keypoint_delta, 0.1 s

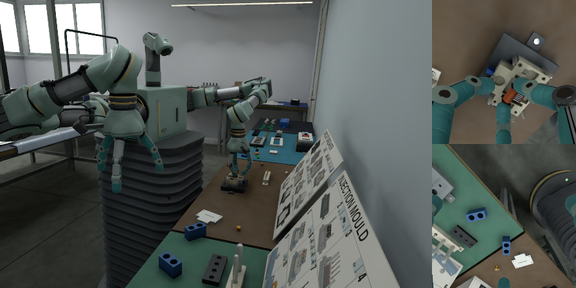R -201 244 614, 0 100 0, -6 0 100, 142, tips 0 -82 147, 71 41 147, -71 41 147. L 108 413 1090, 6 100 -1, -71 3 -70, 27, tips 0 21 147, 18 -10 146, -19 -12 147. Base. Camera 485, 1 26 96, 100 -4 0

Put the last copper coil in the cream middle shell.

R500500500 L501506501501499502495500495t500498499i500499500m502502499 B500500500
